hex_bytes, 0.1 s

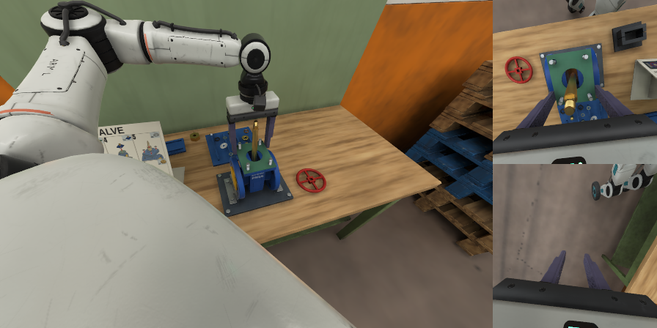R 650 205 -219, 0 100 0, -44 0 90, 45. L 15 363 396, 0 100 0, -96 0 -28, 99. Base. Head 40 49. Camera 1333, 0 75 66, 100 0 0

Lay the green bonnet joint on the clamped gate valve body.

800800800800800800A5180080080080080080017A800800800800800
